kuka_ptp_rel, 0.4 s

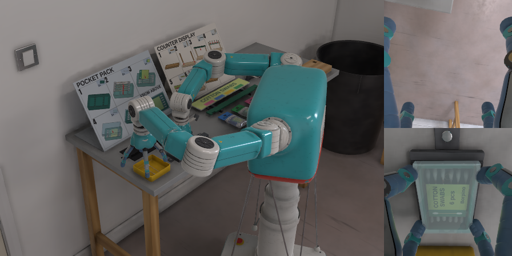R joints 101 9 -81 75 -84 82 155, 409 95 828, 0 -1 -100, -35 94 -1, 80, tips 0 -48 123, 45 0 123, 0 45 123, -48 0 123. L joints 91 87 -72 104 -74 93 -112, 446 387 960, 1 -1 -100, -87 -50 -1, 126, tips 0 72 123, 72 0 123, 0 -73 123, -73 0 123. Torso joints 328. Base. Camera -129 1677 2000, 25 -80 -54, -95 -30 0

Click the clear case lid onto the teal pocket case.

R: PTP_REL {A1 -0.66, A2 -0.40, A3 -0.57, A4 -0.42, A5 -0.50, A6 -0.60, A7 -0.19}
R: GRIP(64.6)
R: SET_thumb({thumb_x 0.0, thumb_y 1.0, thumb_z -0.5})
L: PTP_REL {A1 0.00, A2 -0.08, A3 -0.01, A4 -0.22, A5 0.00, A6 0.04, A7 -0.13}
